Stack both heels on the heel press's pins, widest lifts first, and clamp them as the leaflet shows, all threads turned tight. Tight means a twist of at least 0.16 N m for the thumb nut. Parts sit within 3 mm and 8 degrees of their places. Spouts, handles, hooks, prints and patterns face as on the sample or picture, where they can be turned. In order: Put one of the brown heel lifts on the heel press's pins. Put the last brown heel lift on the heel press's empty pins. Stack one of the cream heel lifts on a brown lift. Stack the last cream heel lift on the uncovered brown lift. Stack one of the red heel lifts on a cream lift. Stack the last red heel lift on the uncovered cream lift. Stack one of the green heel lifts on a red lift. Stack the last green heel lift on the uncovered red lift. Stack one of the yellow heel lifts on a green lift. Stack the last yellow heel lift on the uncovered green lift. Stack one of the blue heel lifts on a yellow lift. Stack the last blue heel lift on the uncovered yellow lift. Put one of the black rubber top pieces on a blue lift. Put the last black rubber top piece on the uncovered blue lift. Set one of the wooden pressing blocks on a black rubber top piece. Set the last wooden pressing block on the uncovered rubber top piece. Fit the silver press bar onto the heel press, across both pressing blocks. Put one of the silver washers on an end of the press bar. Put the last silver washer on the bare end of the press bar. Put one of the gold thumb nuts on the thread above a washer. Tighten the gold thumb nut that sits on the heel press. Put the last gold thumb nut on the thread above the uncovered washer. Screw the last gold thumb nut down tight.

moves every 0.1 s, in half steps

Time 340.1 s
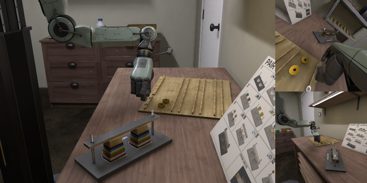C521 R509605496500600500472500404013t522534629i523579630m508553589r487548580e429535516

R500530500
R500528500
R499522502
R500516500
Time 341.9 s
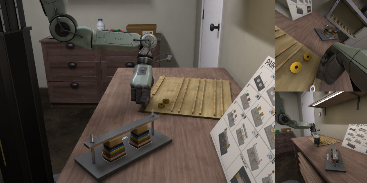C521 R509611496500600500472500404002t522540629i524568631m508553589r487548580e431535516

Ri500500499m500500499r500500498
Ri500500499m500500498r500500497
Rt500502499i500498499
Ri500498500m500499498r500500498
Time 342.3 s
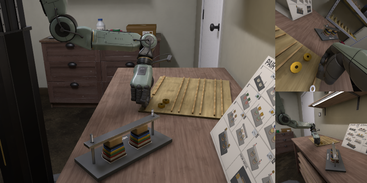C521 R509612496500600500472500404001t522540629i524568630m508553588r487548578e431535516

hold
hold
R500494500m500500499
R500488500
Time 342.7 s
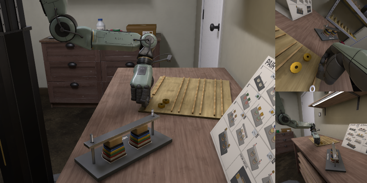C521 R509611496500600500472500404001t522540629i524568631m508552587r487548577e430535516

R500484500
R500482500
R498480496500498500500
R495478488
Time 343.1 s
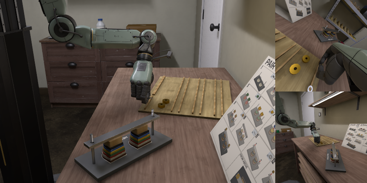C521 R509607495500600500473500404001t522540629i524568631m508552586r487548577e429535516

R487474473500498500500
R480470456500498500500
R472468438500496500500
R465468422500494500500
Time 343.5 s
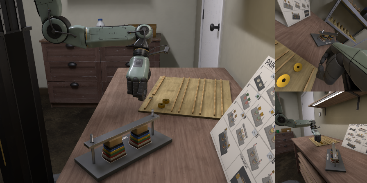C521 R505600486500600501475500403001t522540629i524568631m508552586r487548577e423536514

R462470413498494499500
R459474411497494500500
R458476408497494500500
R460478406497494500500
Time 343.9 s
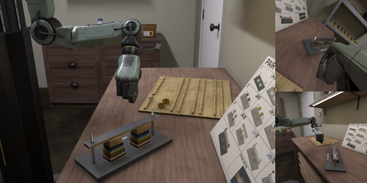C521 R496594466500600501480501402001t522540629i524568631m508552586r487548577e414537513

R460478406497492500500
R457480407497492500500
R457480407497494500500
R458480408497494500500
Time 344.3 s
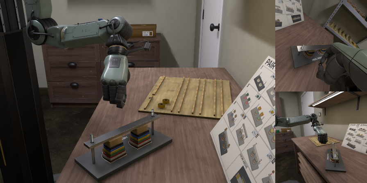C521 R487589445500600501485501401001t522540629i524568631m508552586r487548577e410537514

R460480406497494500500
R460482406497494500500
R460482406497494500500
R460484406497494500500
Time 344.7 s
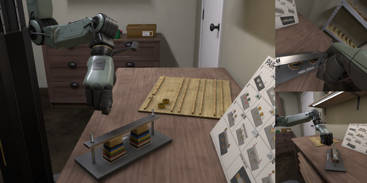C521 R478585424500600501491501400001t522540629i524568631m508552586r487548577e412537512

R460488406499494502500
R463494412499494502500
R468502427498494499500
R475510444498496499500
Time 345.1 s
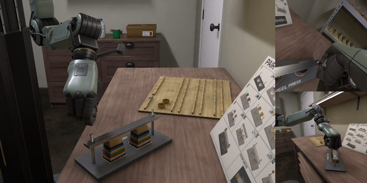C521 R469584405500600501496501400001t522540629i524568631m508552586r487548577e416536505

R485514466497498500500
R495514485
R500510494
R501506498
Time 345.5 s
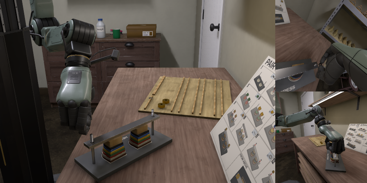C521 R467587400500600500497500400001t522540629i524568631m508552586r487548577e417536503

hold
R500502500
hold
hold
R500500500
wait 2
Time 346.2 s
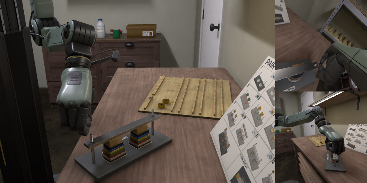C521 R467587400500600500497500400001t522540629i524568631m508552586r487548577e417536503

R507502498
R514504496
R514504496
R511504496
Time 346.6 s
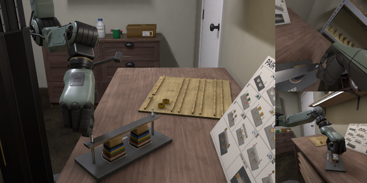C521 R469588399500600500496500400001t522540629i524568631m508552586r487548577e418536501

R507506498
hold
R499504502
R499504502
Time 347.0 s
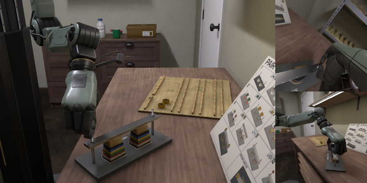C521 R470589399500600500497500400001t522540629i524568631m508552586r487548577e419536501

R500504500
R500504500
hold
R500504500
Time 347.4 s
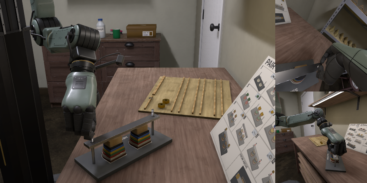C521 R470590399500600500497500400001t522540629i524568631m508552586r487548577e419536501

R500504500
R500504500
R500504500
hold
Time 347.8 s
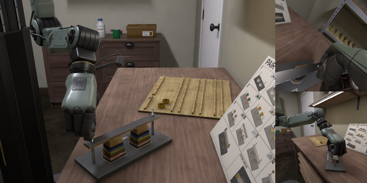C521 R470591399500600500497500400001t522540629i524568631m508552586r487548577e419536501

hold
hold
R500506500
R500512500
R500512500
